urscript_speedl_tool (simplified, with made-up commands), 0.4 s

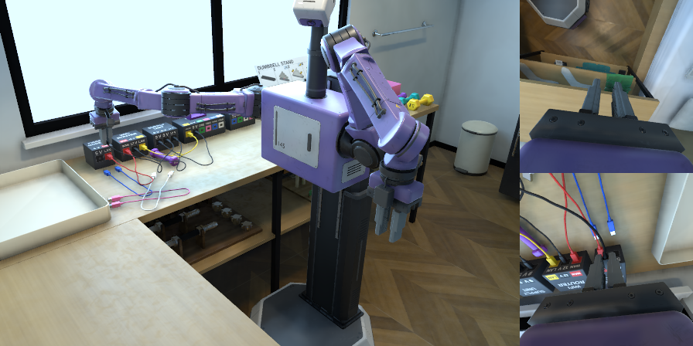R -581 664 1600, -15 97 18, -77 0 -64, 11. L 266 525 782, 0 100 1, 64 0 -77, 24. Base. Camera 801, 0 45 89, 100 0 0

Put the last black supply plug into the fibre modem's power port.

right: speedl(in_tool([0.019, 0.021, 0.153, 0.00, 0.00, 0.00]), a=5)
right: rq_move(255)
left: speedl(in_tool([0.000, 0.000, 0.000, 0.00, 0.00, 0.00]), a=5)
left: rq_move(191)
set_base([0.000, 0.000, 0.000])
